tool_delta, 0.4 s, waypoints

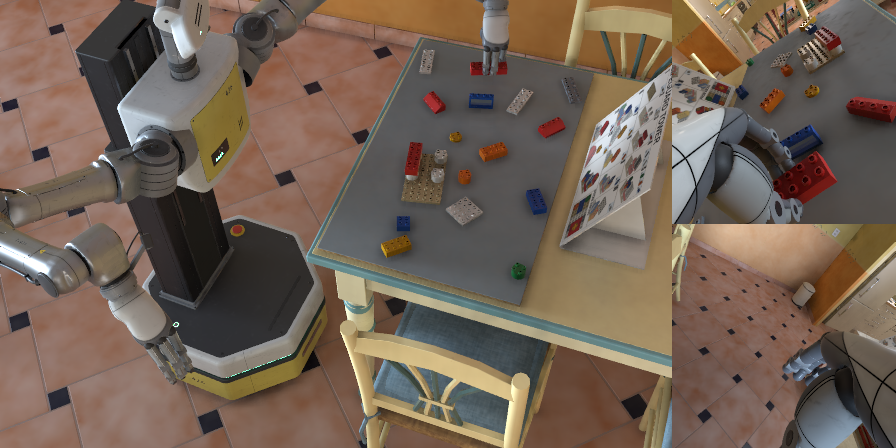R -406 1323 794, 0 100 0, 64 0 -77, 104, tips 9 -10 133, 25 112 135, 7 113 135, -11 113 131. L 298 1526 1749, 1 100 0, 1 0 100, 26, tips 15 -30 134, 26 -71 135, 8 -72 135, -11 -45 62. Base. Camera 1608, -6 78 63, 100 7 0

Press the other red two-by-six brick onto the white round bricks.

R500500500 L503492499500500496485t503471489i498516495m499516494r500499499 B500500500
